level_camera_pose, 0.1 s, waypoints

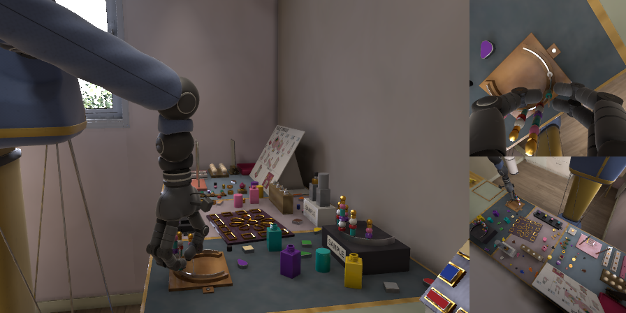R -119 350 755, 2 100 2, -57 3 -82, 16, tips 0 -20 159, 15 19 160, -15 19 160. Camera 393, 0 15 99, 100 1 0
R470587439502600502443503418016t500500500i500500500m500500500

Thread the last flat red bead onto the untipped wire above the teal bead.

R470575439502600502442503418019t500499500i500502500m500502500
